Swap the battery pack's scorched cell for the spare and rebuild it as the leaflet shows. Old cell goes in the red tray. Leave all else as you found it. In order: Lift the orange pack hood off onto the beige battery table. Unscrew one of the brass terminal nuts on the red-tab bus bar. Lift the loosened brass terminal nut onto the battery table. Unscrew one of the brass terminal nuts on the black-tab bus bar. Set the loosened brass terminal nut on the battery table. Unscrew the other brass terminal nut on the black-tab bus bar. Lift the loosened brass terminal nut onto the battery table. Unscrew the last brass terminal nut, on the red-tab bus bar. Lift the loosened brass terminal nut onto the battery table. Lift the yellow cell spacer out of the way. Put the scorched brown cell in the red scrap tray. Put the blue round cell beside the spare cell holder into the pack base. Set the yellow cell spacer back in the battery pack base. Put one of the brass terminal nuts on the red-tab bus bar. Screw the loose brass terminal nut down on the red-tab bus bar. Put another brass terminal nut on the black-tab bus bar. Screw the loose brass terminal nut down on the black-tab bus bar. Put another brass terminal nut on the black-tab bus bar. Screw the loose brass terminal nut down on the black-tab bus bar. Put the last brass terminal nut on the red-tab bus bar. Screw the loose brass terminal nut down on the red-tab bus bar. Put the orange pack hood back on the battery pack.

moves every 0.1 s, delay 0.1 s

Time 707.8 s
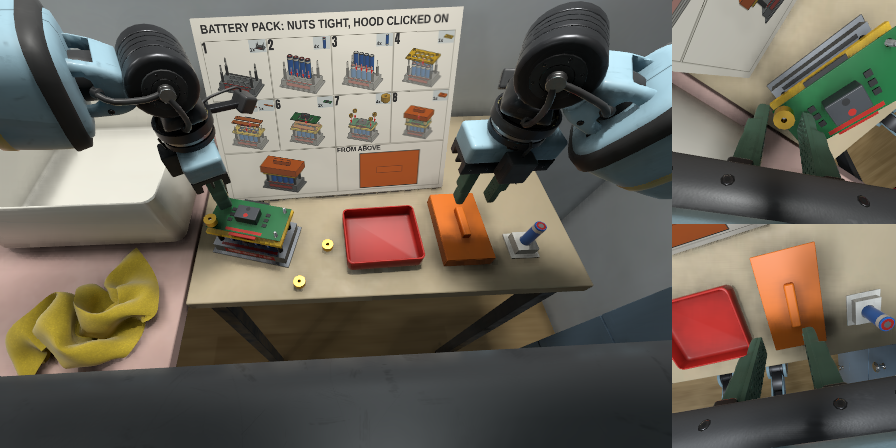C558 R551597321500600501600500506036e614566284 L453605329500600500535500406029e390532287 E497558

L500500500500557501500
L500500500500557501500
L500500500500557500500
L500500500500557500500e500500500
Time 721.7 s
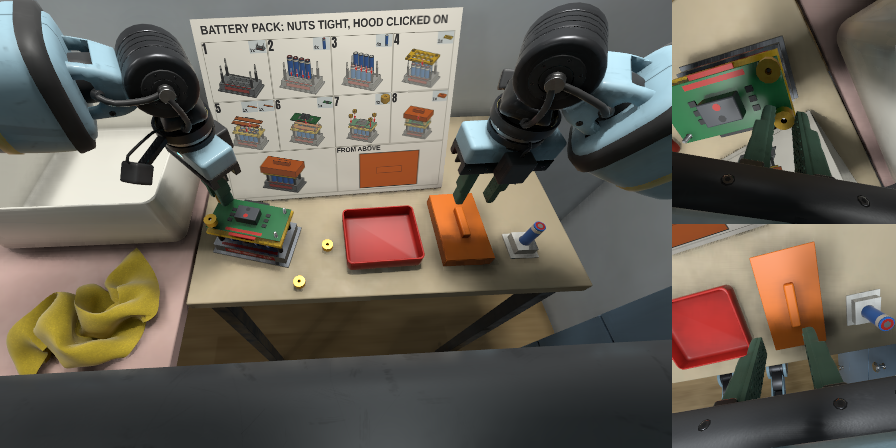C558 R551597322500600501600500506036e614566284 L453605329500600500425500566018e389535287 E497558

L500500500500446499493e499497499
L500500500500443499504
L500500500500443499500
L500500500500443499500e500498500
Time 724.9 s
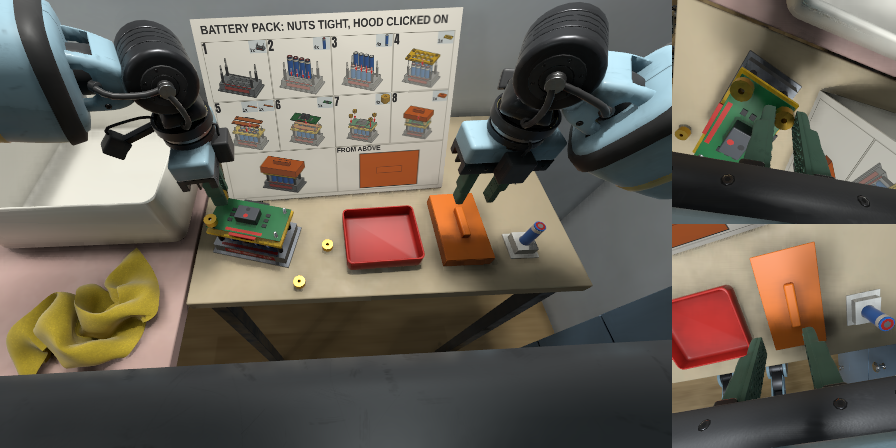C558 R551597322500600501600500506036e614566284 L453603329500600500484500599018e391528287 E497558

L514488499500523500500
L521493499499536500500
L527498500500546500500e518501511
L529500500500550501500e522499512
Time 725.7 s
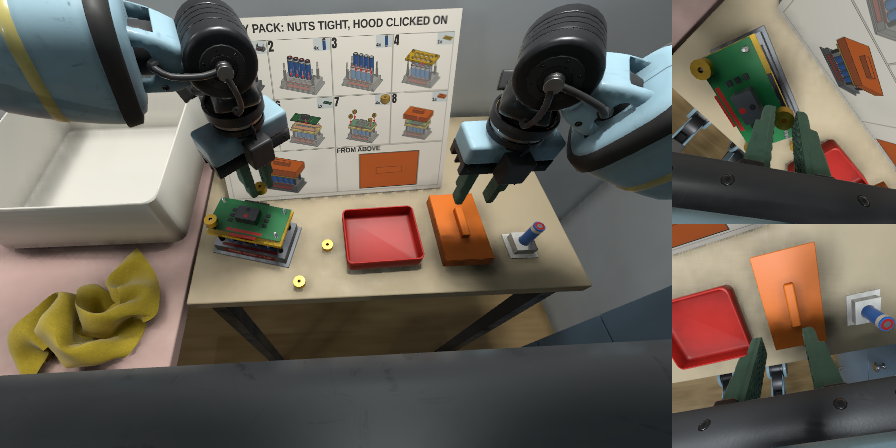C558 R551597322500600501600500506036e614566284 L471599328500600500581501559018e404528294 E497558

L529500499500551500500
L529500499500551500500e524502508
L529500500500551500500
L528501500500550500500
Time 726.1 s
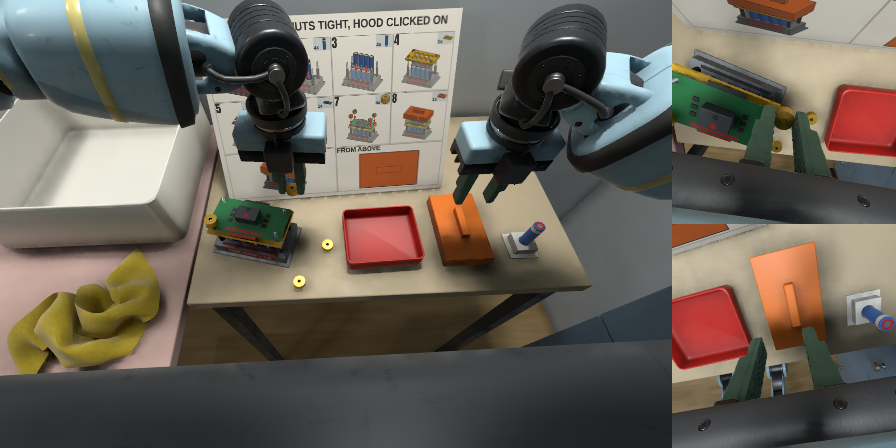C558 R551597322500600501600500506036e614566284 L484599328500600500599500486018e414530298 E497558

L526505499500549500500
L519518499500546500500
L510531500500542500500
L503541501500539500500
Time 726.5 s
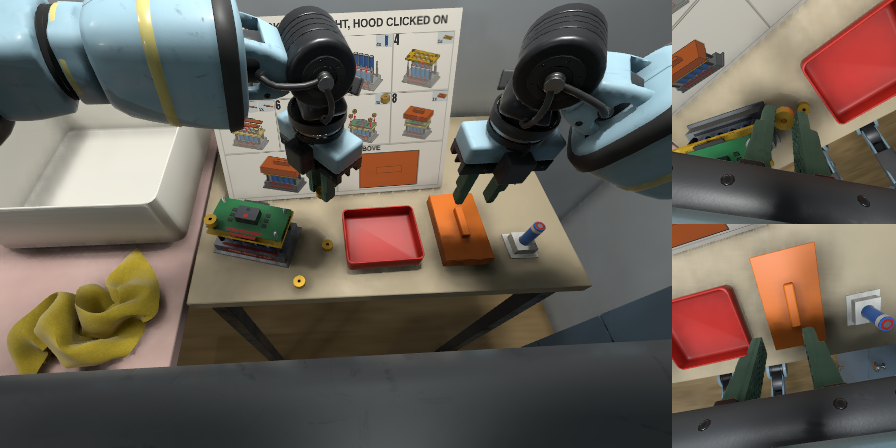C558 R551597322500600501600500506036e614566284 L495602328500600500564500423018e423534300 E497558

L501543501501537500500
L500538500501529500500e505518501
L500528500500519500500
L500516500500510500500
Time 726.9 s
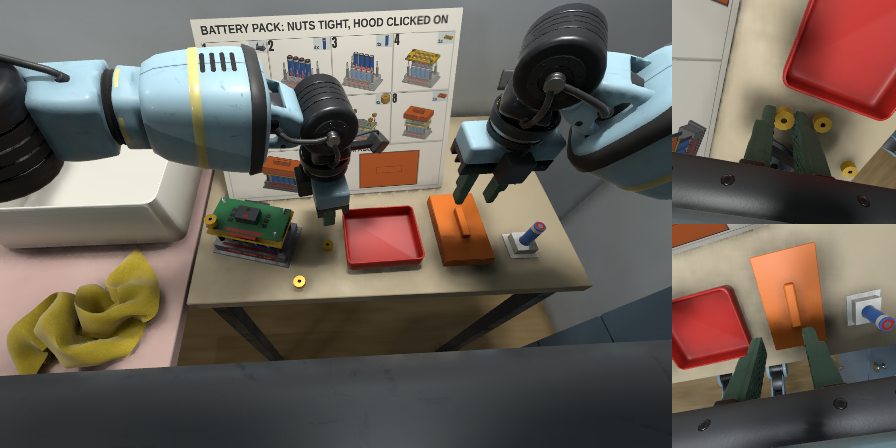C558 R551597322500600501600500506036e614566284 L496620328500600500516500401018e426543301 E497558

L500508500
hold
hold
hold
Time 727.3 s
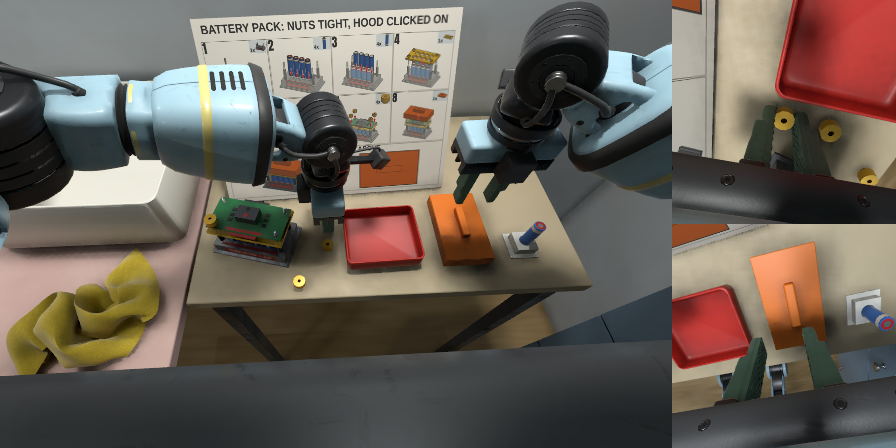C558 R551597322500600501600500506036e614566284 L496624328500600500507500400018e427546301 E497558

L500500500
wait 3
L500500500500500500514
L500500500500500500509
hold
hold
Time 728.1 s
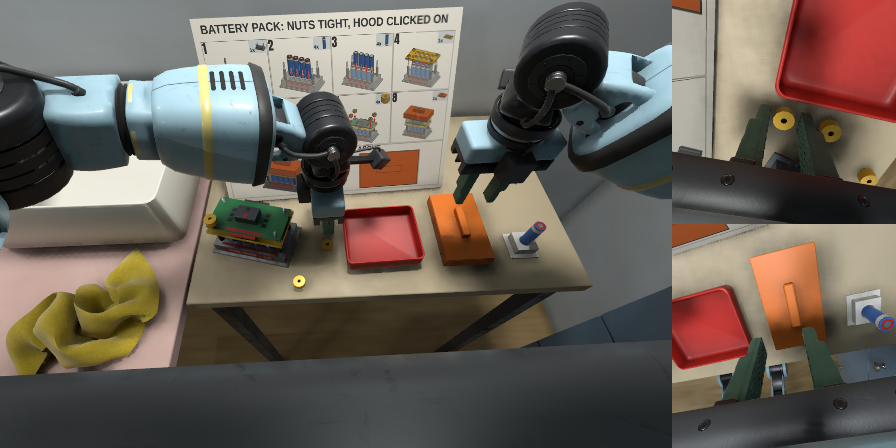C558 R551597322500600501600500506036e614566284 L496624328500600500507500400027e427546301 E497558

L500499500500500500505
L500497500
L500490500500503500500
L500476500500509500500
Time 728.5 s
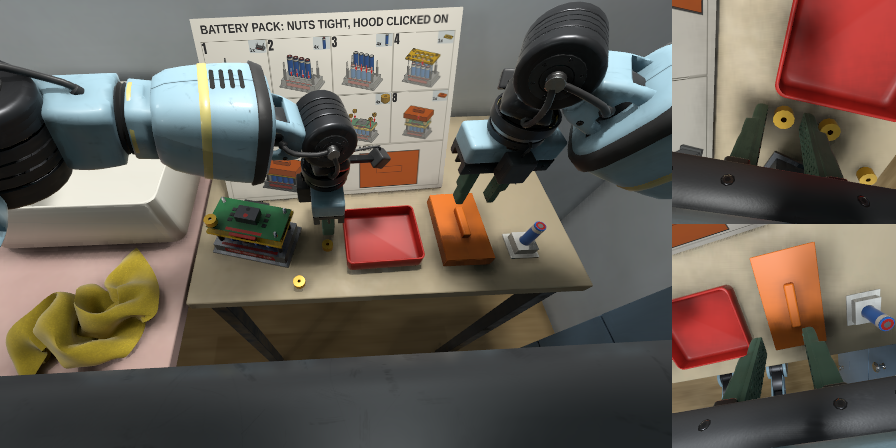C558 R551597322500600501600500506036e614566284 L496623327500600500507500400032e427545301 E497558

L499463500500518500500
L499454499500530500500
L495455498499538501500
L485466496499543501500
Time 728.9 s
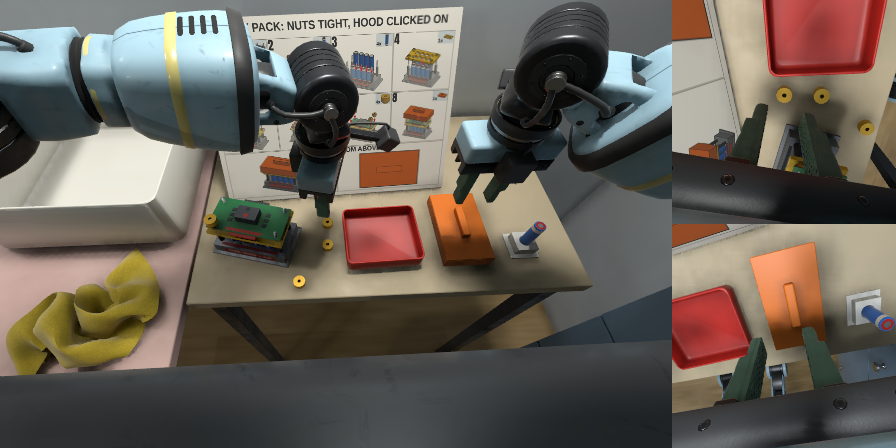C558 R551597322500600501600500506036e614566284 L496606327500600501473501404032e424538301 E497558

L474481494500546500500
L465493493500549500500
L461499492500550501500e464498489
L460501491499550501500e464499487
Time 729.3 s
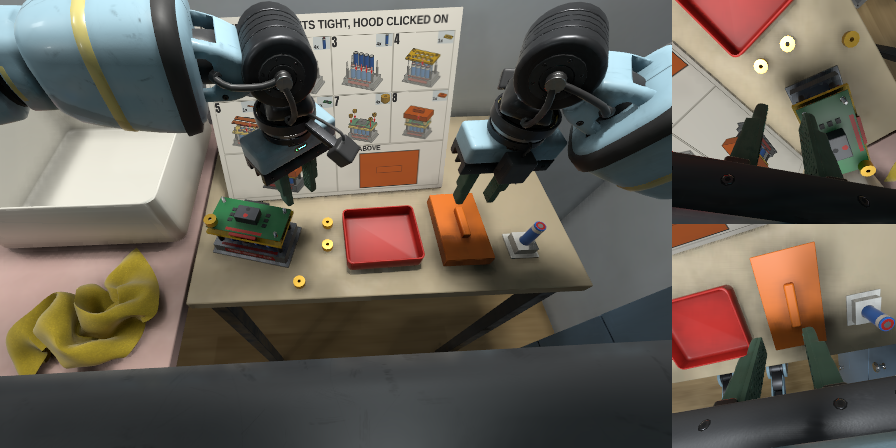C558 R551597322500600501600500506036e614566284 L483599325500600501417501445032e413533298 E497558

L461501491499550501500e464501485
L461501491500550501500e465500483
L460501490500550501500
L460501491499551501500
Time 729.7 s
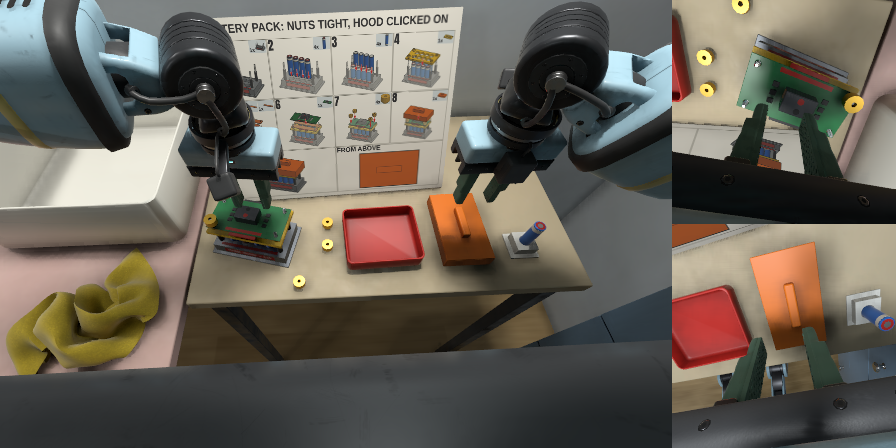C558 R551597322500600501600500506036e614566284 L466599321500600501401500517032e397533292 E497558

L463501492499547501500
L471500494500536500500
L481500495500524500500
L491501497500512501500
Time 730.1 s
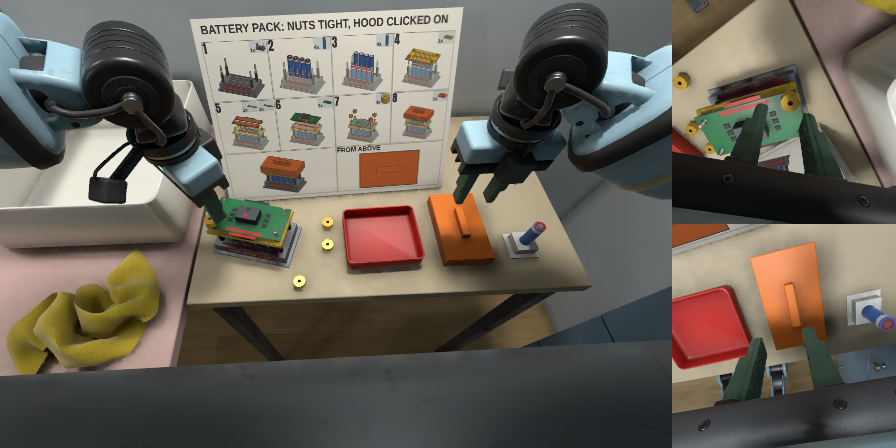C558 R551597322500600501600500506036e614566284 L452599318501600500429500571032e384535283 E497558

hold
hold
hold
L500503501
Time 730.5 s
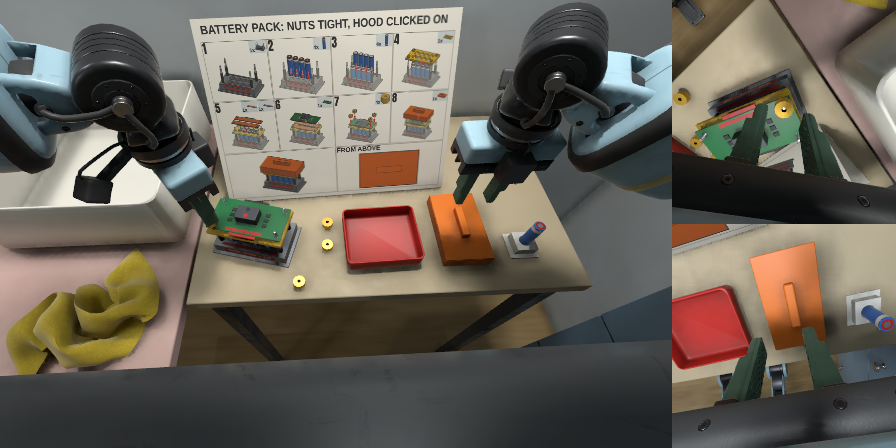C558 R551597322500600501600500506036e614566284 L450599318500600500434500575032e382535281 E497558

L500507501
L500512500e501502501
L500513500
L500510501
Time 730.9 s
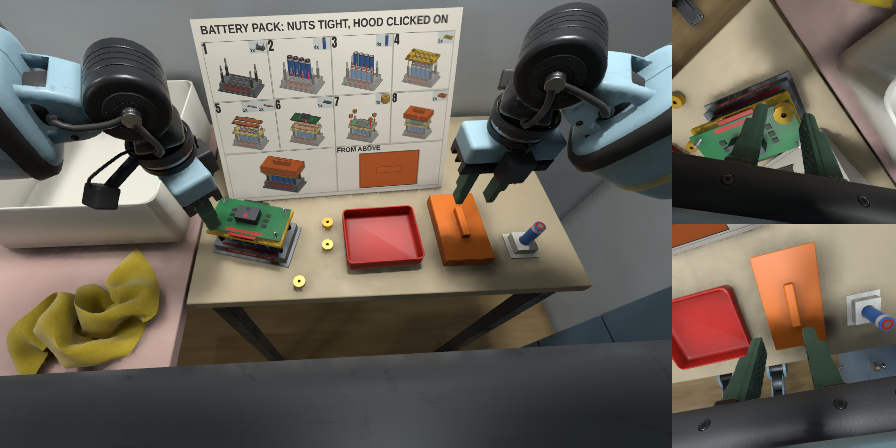C558 R551597322500600501600500506036e614566284 L450603318500600500434499575032e382536282 E497558

L500507500500500500478
hold
L500501500
hold
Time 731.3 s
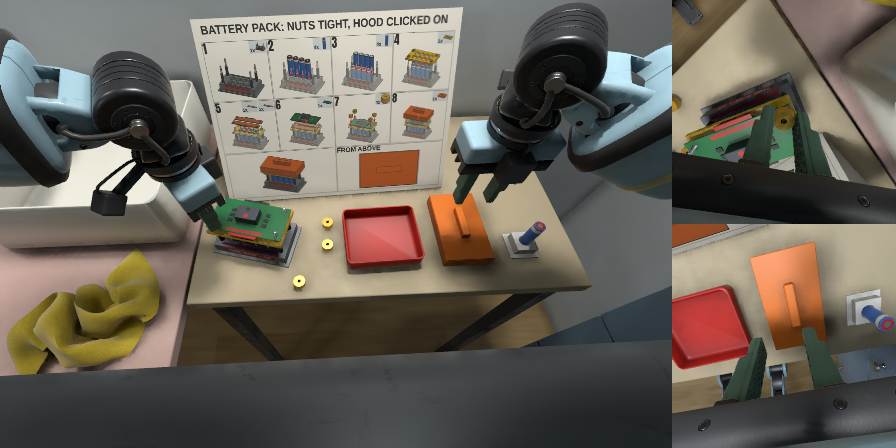C558 R551597322500600501600500506036e614566284 L450606318500600500434500575019e383537282 E497558

L500501500500496500500
L500501500500476499500
L500501500500455499500
L499501500500445499500e500499500
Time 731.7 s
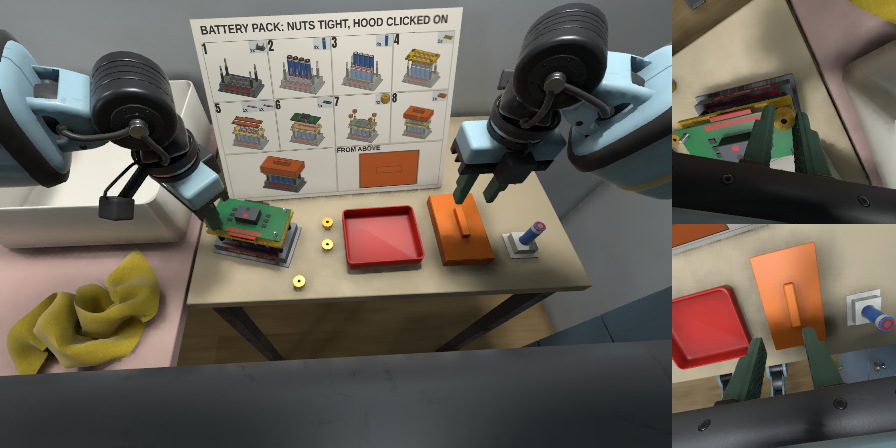C558 R551597322500600501600500506036e614566284 L450606318500600500418500557018e382537282 E497558

L499501500500443500500
L499501500500442500500
L499501500500442499500
L499501500500443499500e499499499
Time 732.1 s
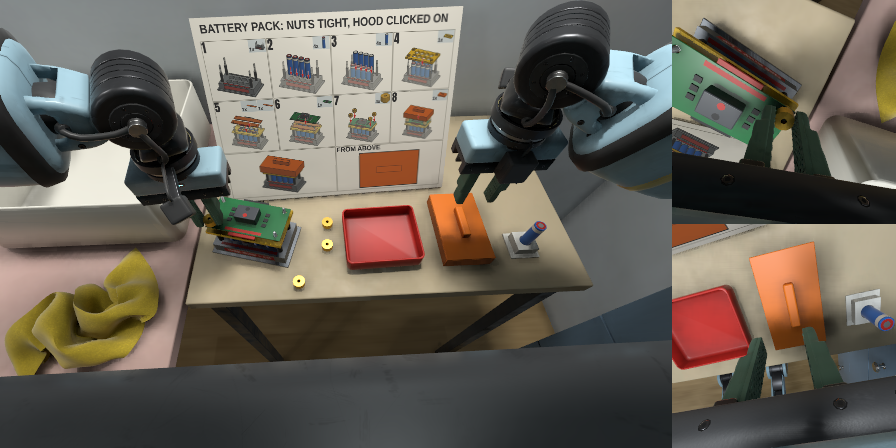C558 R551597321500600501600500506036e614566284 L450605318500600500403500475018e382537282 E497558

L499501500500443499500
L499501500500442500500
L499501500500442499500e500500500
L499501500500443499500
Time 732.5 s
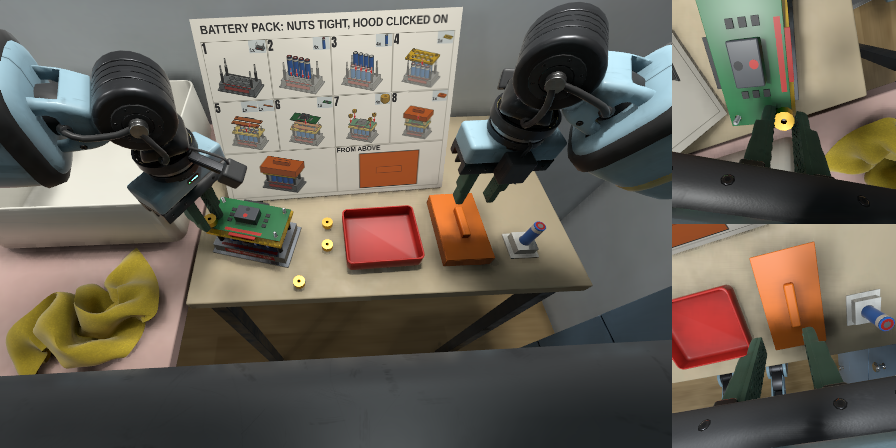C558 R551597322500600501600500506036e614566284 L450605318500600500456500410018e382538282 E497558

L499501500500443500500
L499501500500442500500
L499501500500442499500e499499499
L499501500500442499500
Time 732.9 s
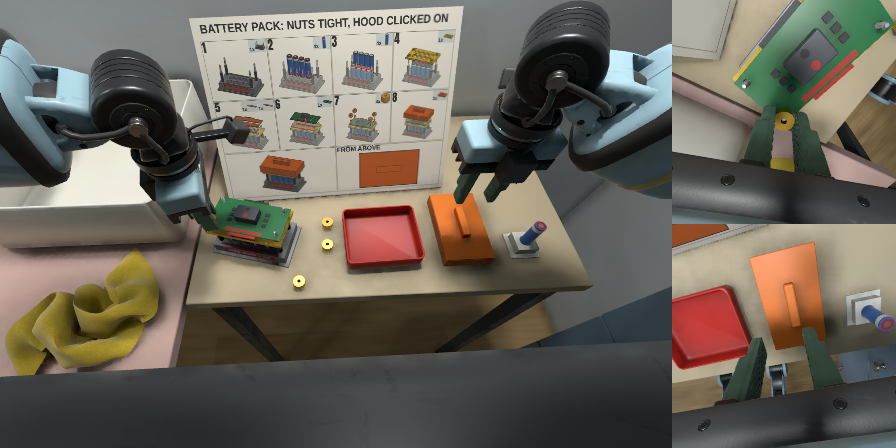C558 R551597321500600501600500506036e614566284 L450605318500600500540500408018e382538282 E497558

L499501500500443500500
L499501500499443500500
L499501500500442500500e500499500
L499501500500442500500
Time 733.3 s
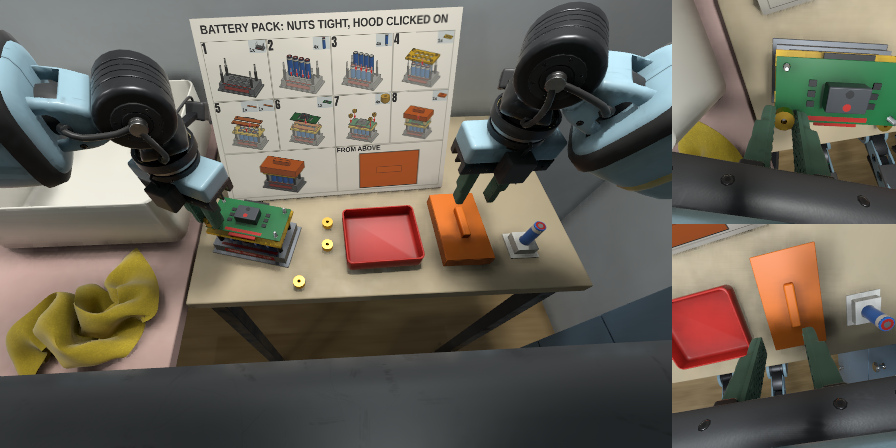C558 R551597322500600501600500506036e614566284 L450605318500600500596500471018e382538282 E497558

L499501500500443499500
L499501500500443499500e500500500
L499501500500443500500
L499501500500442500500
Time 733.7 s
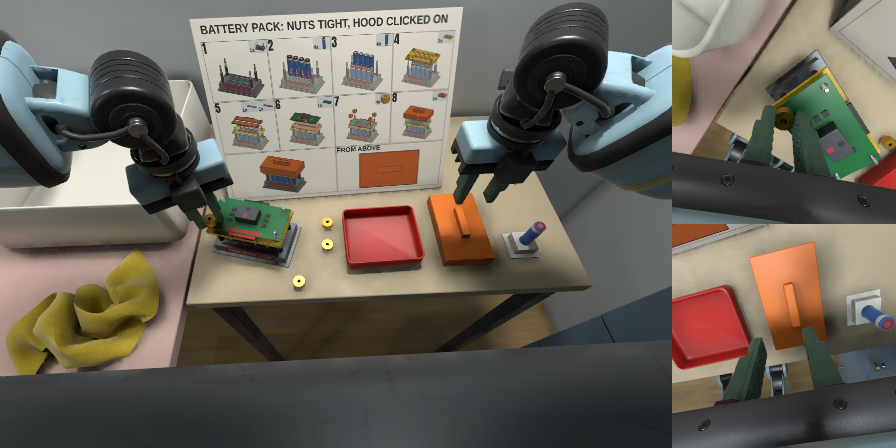C558 R551597321500600501600500506036e614566284 L450605318500600500584500554018e382538282 E497558

L500501500500442499500e499500499
L500501500500443499500
L500501500500447499500
L500501500500466500500
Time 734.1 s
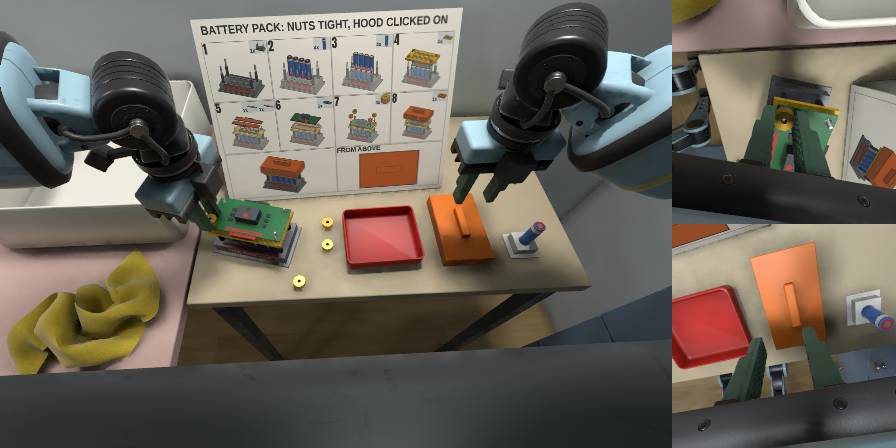C558 R551597322500600501600500506036e614566284 L450606318500600500514500599018e382539282 E497558

hold
hold
hold
L500501500500524500515e500497500
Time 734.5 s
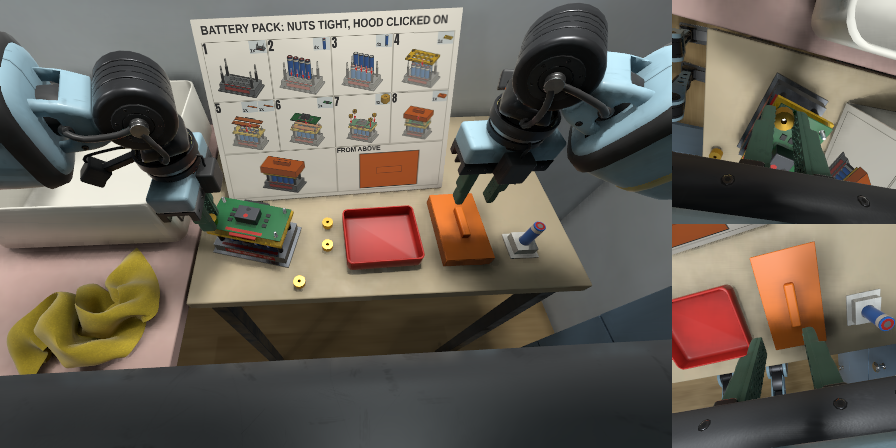C558 R551597322500600501600500506036e614566284 L450606318500600500494500600018e382539282 E497558

L500501500500548500511
L500501500500557501500
L500500500500558501500
L500499500500558500500e500497500
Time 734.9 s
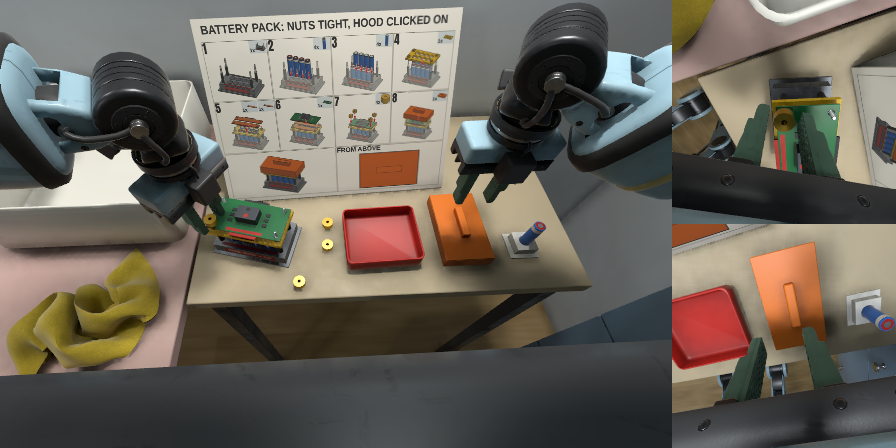C558 R551597322500600501600500506036e614566284 L450606318500600500558500582029e382539282 E497558

L500499500500558500500
L500500500500557501500
L500500500500557501500
L500500500500557500500e499497499
